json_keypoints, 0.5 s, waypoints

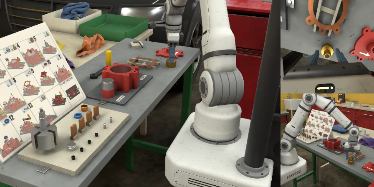R 355 -406 22, 0 1 -100, 38 -93 -1, 56. Camera -94 989 558, 35 -83 -44, -92 -40 1
{"arm": {"points": [355.7, -407.4, 141.9, 341.0, -371.4, 22.2, 369.8, -441.5, 21.5]}}

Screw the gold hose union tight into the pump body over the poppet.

{"arm": {"points": [355.3, -407.5, 126.4, 348.1, -389.4, 6.7, 361.3, -422.6, 6.2]}}
